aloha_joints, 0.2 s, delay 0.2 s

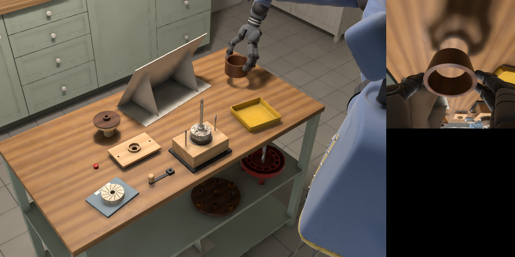R joints 123 74 -130 87 -67 30 -51, 730 -642 964, 16 40 -90, -92 38 1, 106, tips 0 -66 177, 15 62 178, -15 63 178. Torso joints 659. Camera 24 1093 2122, 36 -67 -64, -87 -49 1
[2.153, 1.292, -2.265, 1.525, -1.178, 0.521, -0.897, 0.70, 0.000, -0.066, 0.177, 0.015, 0.062, 0.178, -0.015, 0.063, 0.178, 0.659]

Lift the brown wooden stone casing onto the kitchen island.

[1.974, 1.258, -2.168, 1.374, -1.147, 0.530, -0.996, 0.60, 0.000, -0.057, 0.177, 0.015, 0.056, 0.178, -0.015, 0.055, 0.178, 0.660]
